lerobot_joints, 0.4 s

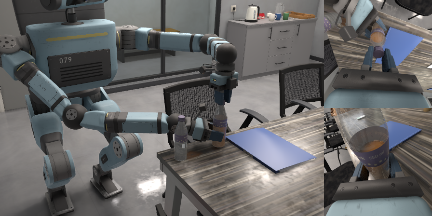R joints 54 -21 -58 44 -136 14 -9, 710 336 53, 55 81 -22, 83 -56 1, 50. L joints 89 41 -81 77 -93 98 -143, 713 338 195, 0 1 -100, -4 100 1, 25. Torso joints 40. Camera 1541 -450 650, -78 49 -40, 53 85 0
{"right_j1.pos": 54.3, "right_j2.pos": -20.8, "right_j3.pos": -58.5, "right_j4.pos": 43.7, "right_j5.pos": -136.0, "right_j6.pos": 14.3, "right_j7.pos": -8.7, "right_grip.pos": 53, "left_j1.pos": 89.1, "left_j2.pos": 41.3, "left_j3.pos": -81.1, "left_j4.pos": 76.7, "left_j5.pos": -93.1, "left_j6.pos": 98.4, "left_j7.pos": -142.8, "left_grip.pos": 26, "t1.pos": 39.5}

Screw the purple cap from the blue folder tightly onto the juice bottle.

{"right_j1.pos": 54.9, "right_j2.pos": -20.4, "right_j3.pos": -59.8, "right_j4.pos": 43.7, "right_j5.pos": -133.0, "right_j6.pos": 14.0, "right_j7.pos": -9.6, "right_grip.pos": 49, "left_j1.pos": 88.9, "left_j2.pos": 41.3, "left_j3.pos": -81.0, "left_j4.pos": 76.5, "left_j5.pos": -92.7, "left_j6.pos": 98.1, "left_j7.pos": -146.7, "left_grip.pos": 0, "t1.pos": 39.4}
